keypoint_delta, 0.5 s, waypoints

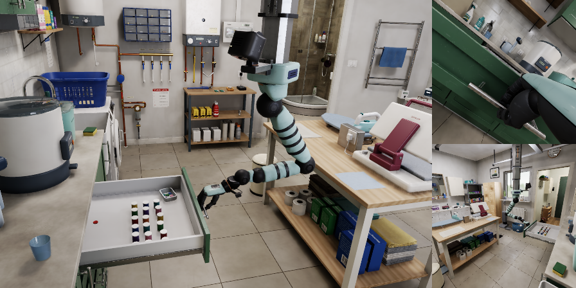R -29 838 1290, -40 91 -10, -88 -41 -23, 1, tips 15 39 124, 21 55 126, 5 54 126, -12 58 122, -30 54 109. Base. Camera 872, 1 37 93, 100 -4 0

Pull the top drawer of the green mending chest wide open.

R508500502507503500497499498t500496500i500503500m500504499r500504500l500504500 B500500500
